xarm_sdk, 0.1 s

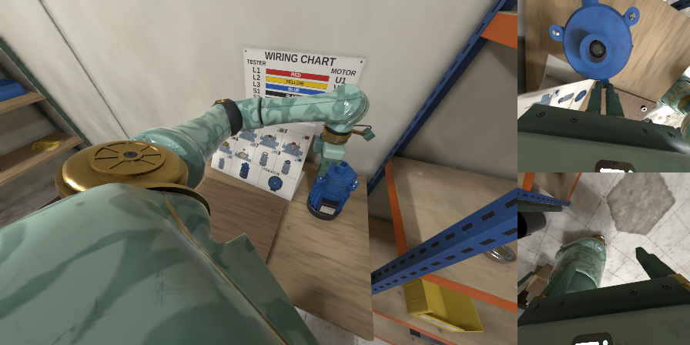R 258 -288 -13, 0 -1 -100, -12 -99 1, 110. L 484 263 214, 0 0 -100, -74 -67 1, 9. Base. Head 55 46. Camera 104 66 599, 40 57 -72, 82 -57 0
right.set_servo_cartesian([257.9, -288.0, -12.8, 179.5, 0.1, -6.8])
right.set_gripper_position(850)
left.set_servo_cartesian([484.0, 263.1, 214.2, 179.7, 0.1, -47.7])
left.set_gripper_position(71)
base.move(0.0, 0.0, 0.0)
head.move(55.0, 46.0)

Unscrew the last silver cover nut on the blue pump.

right.set_servo_cartesian([257.8, -288.0, -12.9, 179.5, 0.1, -6.8])
left.set_servo_cartesian([483.1, 261.5, 213.8, 179.7, 0.1, -19.2])
left.set_gripper_position(1)
base.move(0.0, 0.1, 0.0)
